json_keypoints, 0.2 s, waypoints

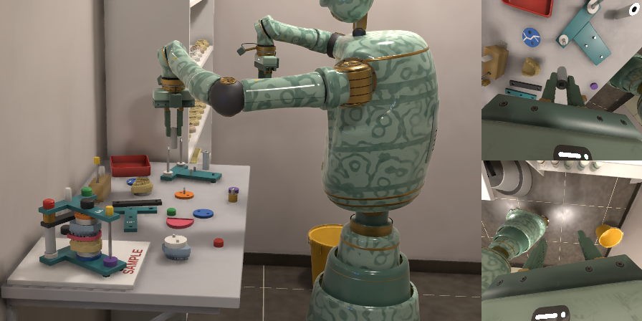R 413 -355 1047, 0 1 -100, 48 -88 -1, 60. L 558 184 1010, 0 0 -100, -89 -46 0, 20. Base. Camera -66 2020 1486, 22 -94 -28, -97 -24 3
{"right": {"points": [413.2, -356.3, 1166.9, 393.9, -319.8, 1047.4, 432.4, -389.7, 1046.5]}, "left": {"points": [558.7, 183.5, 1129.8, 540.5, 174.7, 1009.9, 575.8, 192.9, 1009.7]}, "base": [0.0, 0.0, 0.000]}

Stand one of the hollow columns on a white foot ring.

{"right": {"points": [412.9, -355.8, 1166.3, 394.2, -319.9, 1046.5, 432.7, -389.8, 1046.1]}, "left": {"points": [585.8, 51.6, 1144.8, 575.2, 49.1, 1024.9, 595.1, 53.7, 1024.7]}}
